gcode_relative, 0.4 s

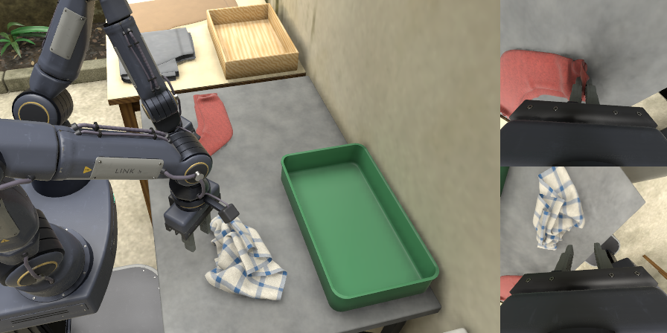R 369 -207 993, 0 0 -100, -70 -71 0, 40. L 371 179 835, 16 12 -98, -79 -58 -20, 7. Base. Camera 356 -705 1714, 16 67 -73, 97 -23 0

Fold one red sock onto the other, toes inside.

T1 G91 G1 X0.2 Y0.3 Z0.0
T2 G91 G1 X15.5 Y14.4 Z23.2 A-4.1 B2.4 C7.4 S7.3
